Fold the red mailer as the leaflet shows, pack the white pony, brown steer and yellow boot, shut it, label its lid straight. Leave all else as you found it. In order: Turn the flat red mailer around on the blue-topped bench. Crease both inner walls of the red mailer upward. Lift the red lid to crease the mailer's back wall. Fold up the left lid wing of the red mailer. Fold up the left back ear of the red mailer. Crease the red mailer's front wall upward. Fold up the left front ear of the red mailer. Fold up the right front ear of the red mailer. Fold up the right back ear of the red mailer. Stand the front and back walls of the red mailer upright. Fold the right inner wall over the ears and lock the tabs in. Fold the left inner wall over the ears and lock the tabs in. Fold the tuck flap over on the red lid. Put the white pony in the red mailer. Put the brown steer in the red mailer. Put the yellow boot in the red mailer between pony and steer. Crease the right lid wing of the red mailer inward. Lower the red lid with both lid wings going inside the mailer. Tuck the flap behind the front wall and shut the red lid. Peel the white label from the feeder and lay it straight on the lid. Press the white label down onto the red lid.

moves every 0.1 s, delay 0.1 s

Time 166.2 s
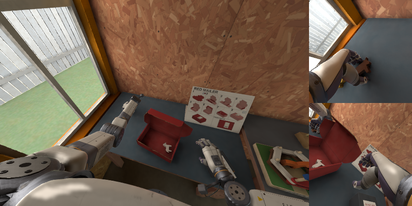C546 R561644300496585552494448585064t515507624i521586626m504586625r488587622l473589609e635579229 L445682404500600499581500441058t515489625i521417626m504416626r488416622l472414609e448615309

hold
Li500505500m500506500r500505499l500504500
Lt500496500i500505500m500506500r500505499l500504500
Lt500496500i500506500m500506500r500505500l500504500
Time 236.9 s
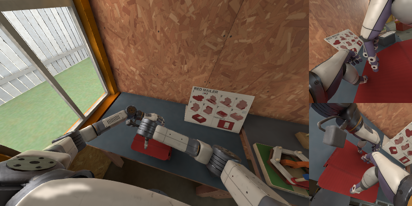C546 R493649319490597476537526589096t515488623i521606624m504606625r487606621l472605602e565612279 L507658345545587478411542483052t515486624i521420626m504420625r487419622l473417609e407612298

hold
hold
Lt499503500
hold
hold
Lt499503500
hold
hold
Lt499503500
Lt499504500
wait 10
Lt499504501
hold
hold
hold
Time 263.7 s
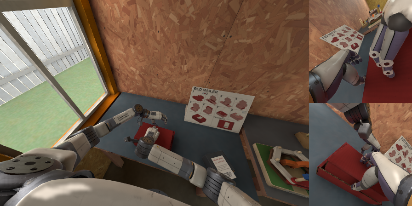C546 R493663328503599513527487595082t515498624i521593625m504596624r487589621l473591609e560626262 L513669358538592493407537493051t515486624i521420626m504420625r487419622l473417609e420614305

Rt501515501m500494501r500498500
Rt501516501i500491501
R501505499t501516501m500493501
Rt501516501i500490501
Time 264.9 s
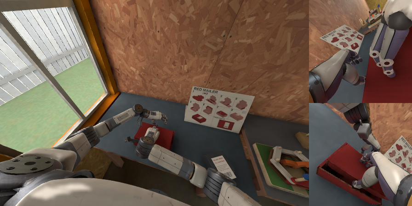C546 R493662328503599513527487595072t515507625i521593625m504596625r487587621l473590609e560626262 L513669358538592493407537493052t515487624i521420626m504420625r487419622l473417609e420614305

Rt501513499i500488500m500491500r500497500
Rt500506500i500491500m500492500r500498500l500499500
Rt500502501i500493501m500494501
Rt500501500i500494501m500495501
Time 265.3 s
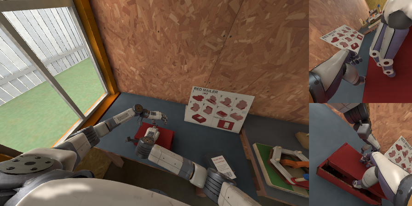C546 R493662328503599513527486595070t515508625i521592625m504594624r487586621l473588610e560626262 L513669358538592493407537493052t515487624i521420626m504420625r487419622l473417609e420614305

Rt500501500i500496501m500496501
Rt500505500i500495500
Rt500512500i500492500m500494500r500498500
Rt500517500i500490500m500493500
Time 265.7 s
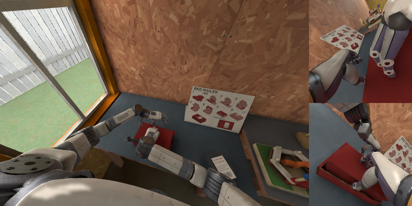C546 R493663328503599513527487595078t515500624i521592625m504594624r487586621l473588609e560626262 L513669358538592493407537493052t515487624i521420626m504420625r487419622l473417609e420614305

R500504499t500516501i500491501m500494501l500501500
R499504496496500501500t500507501i500497501m500498501r500504501l500505499e500499502 Lt501500500
R499503495495500501500t500496500i500504501m500503501r500508500l500509497
R499503495494500501500t500490500i500507500m500505501r500513500l500510496
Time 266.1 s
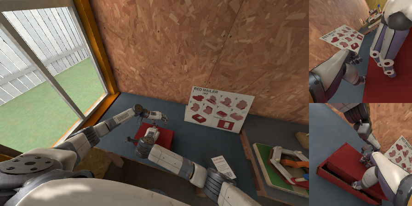C546 R493662327503599513527487595075t515504625i521592625m504595625r487587622l472590609e560626262 L513669358538592493407537493052t516487624i521420626m504420625r487419622l473417609e420614305

R500503497494500501500t500492499i500505500r500511500
R500502498495500501500i500504499m500502500
R500501499497500501500i500502500m500501500r500502500 Lt500501500
R500501500498500501500i500501500
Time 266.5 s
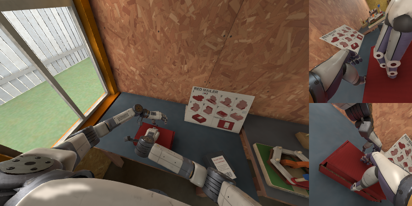C546 R493663326502600507527493596090t515494624i521600625m504600625r487600622l472599605e560626262 L513669358538592493407537493052t516487624i521420626m504420625r487419622l473417609e420614304

R500501500i500499500
Rt500501500 Lt499500500
Rm499500500
hold
Rm499499500
R500502500499500500500 L500500500
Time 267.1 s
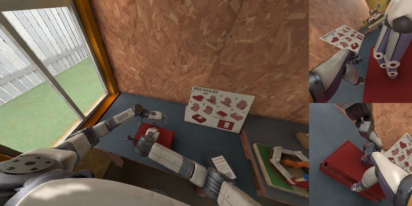C546 R493663325501600505527495596090t515494624i521600625m504601625r487600622l472600605e560626262 L513669358538592493407537493053t515487624i521420626m504420625r487419622l473417609e420614304

R500504499498500500500
R500505499497500501500m500499501
R500506499497500501500m500498501
R500508500497500501500
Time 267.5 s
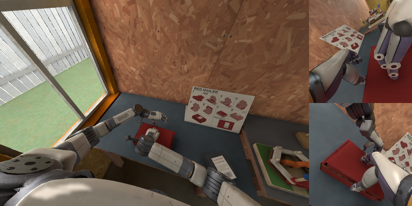C546 R493664325501600504527496596090t515495624i521600625m503601625r487600622l472600605e560626262 L513669358538592493407537493053t515487624i521420626m504420625r487419622l473417609e420614304

R500510500496500501500
hold
R500510499m501497502
hold
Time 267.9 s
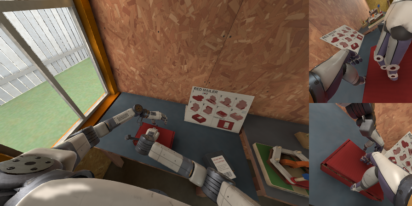C545 R493665325501600502527498596090t515495624i521599625m504601625r487600622l472600605e560626262 L513669358538592493407537493053t515487624i521420626m504420625r487419622l473417609e420614305

hold
hold
R505483495500500500500t500511500i500489500m501490500r500491500l500492503 L500496503
R512467491502499500500t500513500i500487500m500489499r500489500l500490504 L501491506
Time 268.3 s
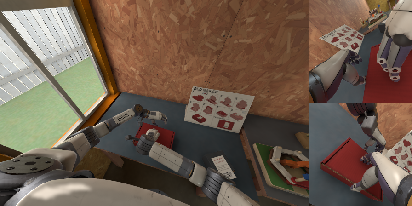C546 R493666325500600501527499596090t515495624i521599625m504600626r487600622l472600605e560626262 L513669358538592493407537493053t515487624i521420626m504420625r487419622l473417609e420614304

R526466484506497500500t500511500i500489500m500489499r500489500e534499494 L501486506
R540478476510495500500m500495500r500496500l500495502e552500483 L500483504
R549488471513494500500t500504500i500498500m500499500r500496500e563498472 L498479503
R551491470514493500500t500501500m500499500e566494465 L496477503
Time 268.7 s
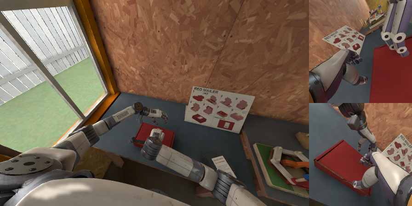C546 R502655319500600508524492597064t515507624i521586625m504587625r487588622l472590609e572626258 L513664360538592493407537493053t515487624i521420626m504420625r487419622l473417609e419612305

R551493470514493500500r500498500e566488461 L493479501500500501500
R550493470514494499500e565483458 L489482499500499503500
R550492470515494499500e562476455 L486486497500498504500
R551493470515494500500e561468451 L483489495500497506500
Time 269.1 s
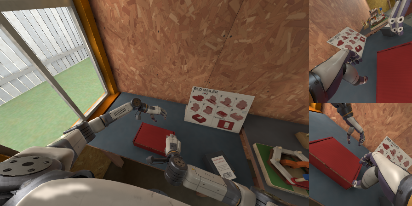C546 R522651308499596528515473595062t515509624i521585625m504586625r487586622l472588610e597622243 L510656361536593494407536493053t515487624i521420626m504420625r487419622l473417609e414608307

R550496470514494500500e556461448 L480493492500497507500
R550499470513494500500e550455447 L479495492500497508500
R550502469513494499500e543451449 L477497492500497508500
R550505469513494500500e536449453 L477497491500496509500
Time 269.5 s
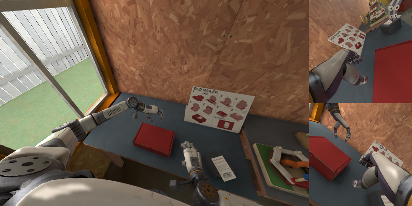C546 R539649298497590544508456590062t515509624i521585625m504586625r487586622l472588610e619607223 L503652359529596495405528489053t515487624i521420626m504420625r487419622l473417609e406603306

R550506469512495500500 L477496492500496509500
R550506470512495500500 L478497491500497509500
R550507469513494499500 L477497492500497508500
R550507469513494499500 L477497491500496508500
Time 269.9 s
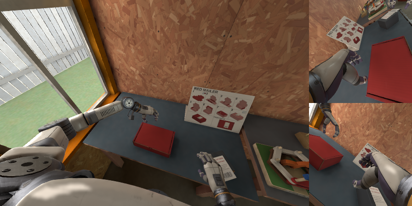C546 R561650285493580560501440580062t515509624i521585625m504586625r487586622l472588610e631587206 L493651355516599497403516484053t515487624i521420626m504420625r487419622l473417609e398598305

R550506469513494500500 L477497492500496508500
R550506470513495500500 L478497491500497509500
R550506470512494500500 L478497492500497509500
R549506470512494500500 L478496492500496509500
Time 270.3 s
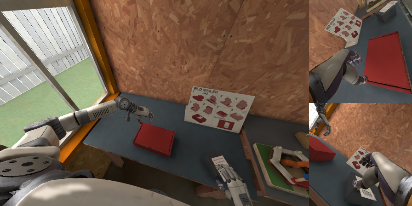C546 R581652273489568572494427568062t515509624i521585625m504586625r487586622l472588610e634574199 L483650352505600498402505479053t515487624i521420626m504420625r487419622l473417609e392593303

R550506470513494500500 L477496492500496509500
R546506472512495500500 L479497492500497508500
R530504482508497500500 L486499495500498505500
R512502493 L494500498
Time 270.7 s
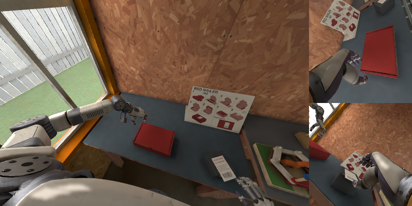C546 R600654261482555581489417554062t515509624i521585625m504586625r487586622l472588610e634572197 L474648349493600498404493474053t515487624i521420626m504420625r487419622l473417609e386588300

L499500500
hold
hold
hold
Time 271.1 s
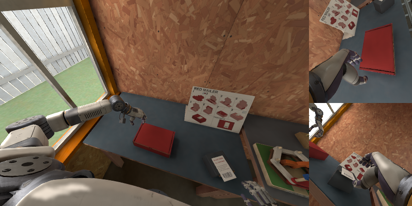C546 R603655259482553583488415552062t515509624i521585625m504586625r487586622l472588610e634573197 L472648348492600498404491474053t515487624i521420626m504420625r487419622l473417609e386587300

hold
hold
L500500500
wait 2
R497512513t500512500i500488500m500488500r500488500l500490500
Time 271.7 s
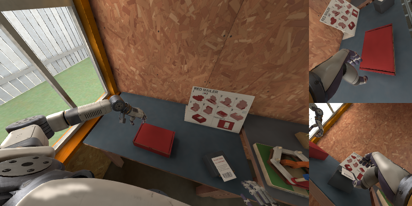C546 R603655259482553583488415552062t515509624i521585625m504586625r487586622l472588610e634573197 L473648348492600498404492474053t515487624i521420626m504420625r487419622l473417609e386587300

R494523525e496524513
R493526531t500511500i500489500m500488500r500489500l500492499 L501500500
R495522528t500508499m500498500l500495499
R495518523t500501500m500497500l500498500
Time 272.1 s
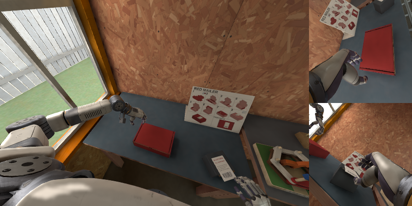C546 R601661267482553583488415551039t515520624i521574625m504574625r487574622l472577610e633580201 L473648348492600498404491474053t515487624i521420626m504420625r487419622l473417609e386587300

R495513519t500509498i500494499m500496499l500498500
R497507511t502522494i500487497m500492498
R499503505t500504500i500498500m500499500
Rt499491502i500506501m500503501
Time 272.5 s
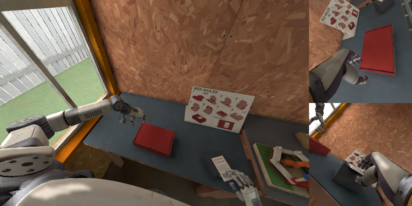C546 R599667275482553583488415551021t516531622i521566624m504569624r487572622l472574609e631587204 L473648348492600498404492474053t515487624i521420626m504420625r487419622l473417609e386587300

hold
hold
Rt500503500i500496500m500495500r500494500l500495500
Ri500496500m500495500
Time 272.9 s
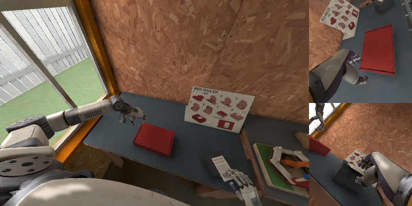C546 R599667275482553583488415552033t515523624i521571625m504572625r487572622l472574609e631587204 L473648348492600498404492474053t515487624i521420626m504420625r487419622l473417609e386587300

Ri500496500m500495500r500494500l500495500
Rt500503500i500496500m500495500r500494500l500495500
Rt500503500i500496500m500495500r500494500l500495500
Ri500496500m500495500r500494500l500495500
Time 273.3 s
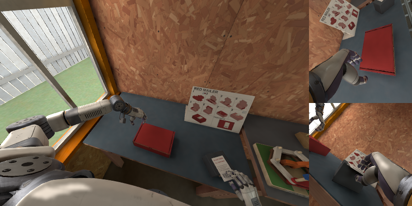C546 R599667275482553583488415552022t515528624i521566625m504565625r487565622l472568609e631587204 L473648348492600498404492474053t515487624i521420626m504420625r487419622l473417609e386587300

Rt500503500i500496500m500495500r500494500l500494500
Rt500503500i500496500m500495500r500494500l500494500
Rt500503500i500496500m500495500r500494499l501494500
Rt500503500i500495500m500495500r500494499l501494500
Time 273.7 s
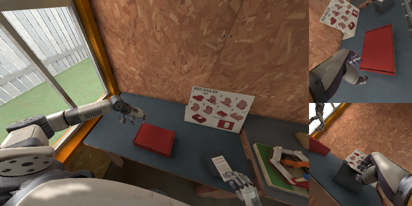C546 R599667275482553583488415552013t515532624i521561625m504559625r487557622l472560609e631587204 L473648348492600498404492474053t515487624i521420626m504420625r487419622l473417609e386587300

Rt500504500i500495500m500495500l500494500
Rt500504500i500495500m500499500r500499500
Rt500504500i500495500m500500499r500501500
Rt499500500i500497500m500498499r500499500l500497500
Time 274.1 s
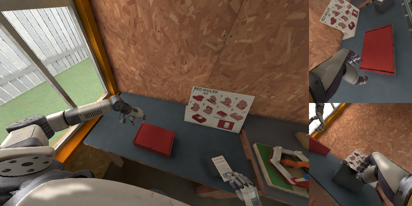C546 R599667275482553583488415551005t515535624i521555626m504555626r487552622l472553609e631587204 L473648348492600498404492474053t515487624i521420626m504420625r487419622l473417609e386587300

Rt500505499i500497499m500496499
Rt501510496i499495497m500495498
Rt502514495i499493497m500494498r501498499
Rt501511496i499493497r501497499
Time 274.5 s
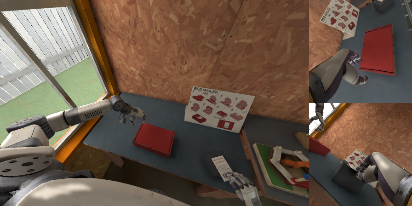C546 R599667275482553583488415551001t515538624i521554626m504555626r487552622l472551610e631587204 L473648348492600498404492474053t515487624i521420626m504420625r487419622l473417609e386587300

Ri500492497m501493497
hold
hold
L500500500
R500498500
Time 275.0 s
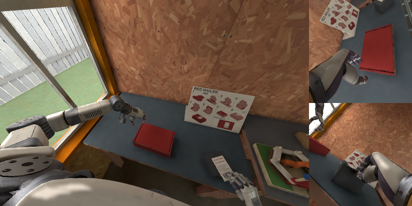C546 R600667275482552583488415551000t516540623i521554625m504554626r488552622l472550609e631587204 L473648348492600498404492474053t515487624i521420626m504420625r487419622l473417609e386587300

R500492500
R500480500r500497498
R500467499m500496498r500497498
R500456498r500499500 L501499499
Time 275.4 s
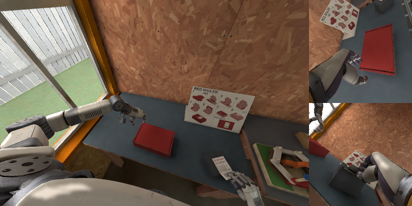C546 R599662275482553583488415552000t515541623i521552625m505552625r488550621l472550609e632584203 L473648348492600498404491474053t515487624i521420626m504420625r487419622l473417609e386587299

R500450496r500501501 L503499499
R492454499500501500500 L506498499
R479466508500503500500 L507498500
R465481518500506501500 L507498500
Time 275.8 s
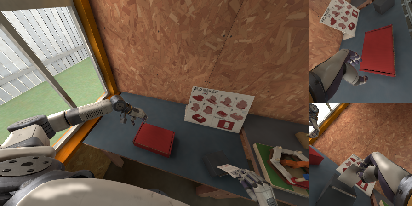C546 R598644274483554583489416552000t515541623i521552625m504552625r488550621l472550609e636568198 L474648348492600498404492474053t515487624i521420626m504420625r487419622l473417609e386587300

R456492524500508501500 L506498500
R451497527501509500500 L507498499
R449498529501509500500 L507498499
R449498529500509500500e487548521 L507498498
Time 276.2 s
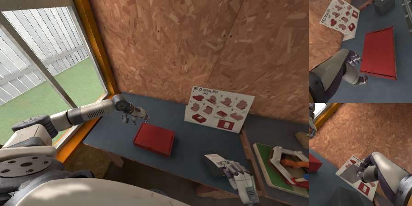C546 R581640284492553584495415553000t515541623i521552625m504552625r488550621l472550609e635574200 L477647347492600498404492474053t515487624i521420626m504420625r487419622l473417609e388588301

R450498529500509500500e483550524 L506498499
R450498529500509500500 L506498499
R449498529500509500500 L507498500
R449498528500509500500 L507498499
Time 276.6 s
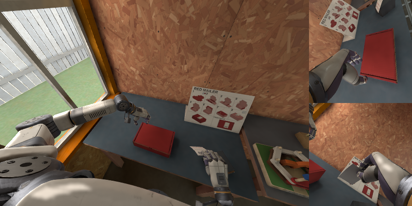C546 R561639296502553585502415553000t515541623i521552625m504552625r488550621l472550609e628594209 L479646347492600498404491474053t515487624i521420626m504420625r487419622l473417609e389589302

R449498528500509500500e457553529 L507498499
R450498529500509499500e452549531 L506498498
R449497530500509499500e447545531 L506498499
R449498529500509500500t501507498i499493497m500497499r500499500e442541530 L507498499
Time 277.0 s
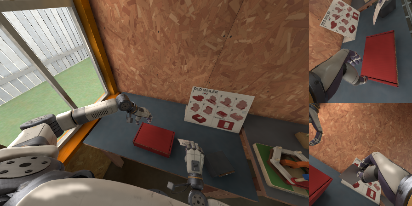C546 R542639307513553584508415552000t515541623i521552625m504552625r488550621l472550609e611616220 L482645346492600498404491474053t515487624i521420626m504420625r487419622l473417609e391590303

R449498528500509500500e439534529 L507498499
R449498529500509500500e436528529 L507498498
R449498529500509500500e434521528 L506498499
R451499528500508500500e436514526 L506498499
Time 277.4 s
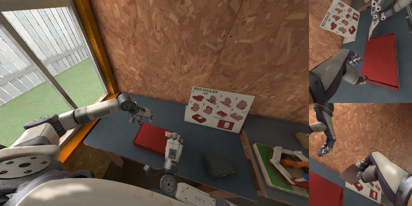C546 R522638319524553581515415551000t515541623i521552625m504552625r488549621l472550609e587630232 L485644346492600498404491474053t515487624i521420626m504420625r487419622l473417609e393591304

R454501527500508500500e438508524 L507497499
R465509520500506500500e452504517 L507498499
R479520511e471502508 L507498499
R492522504500501501500e487501502 L505498499
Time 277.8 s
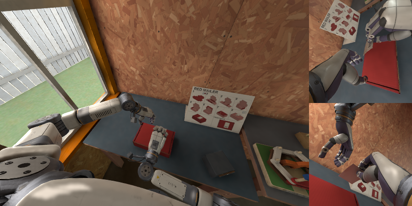C546 R506640328532553579519415549000t515541623i521552625m504552625r488549621l472550609e563634242 L488644345492600498404492474053t515487624i521420626m504420625r487419622l473417609e395592306

R499513501 L504498499
hold
hold
hold
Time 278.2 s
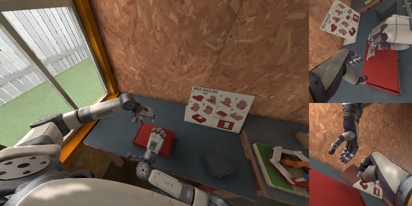C546 R505645329532553579520415549000t515541623i521552625m504552625r488549621l472550609e559634243 L489643345492600498404491474053t515487624i521420626m504420625r487419622l473417609e395592306

hold
R500500500
L499501500
hold
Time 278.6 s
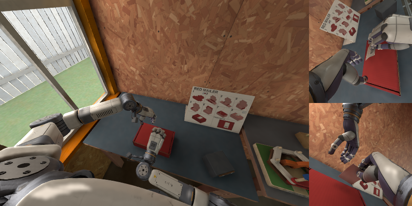C546 R505644329532553579520415549000t515541623i521552625m504552625r488549621l472550609e560634242 L489643345492600498404492474053t515487624i521420626m504420625r487419622l473417609e395592306

hold
hold
R499506499 L506506496
R498512497 L512513492
R497515496 L516517489
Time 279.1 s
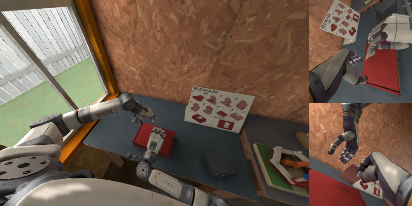C546 R505645329532553579520415549000t515541623i521552625m504552625r488549621l472550609e560634242 L489644345492600498404492474053t515487624i521420626m504420625r487419622l473417609e395593306

R497515495 L516516489
R497515493 L516516488
R497515490 L515518488
R496517489 L514523486
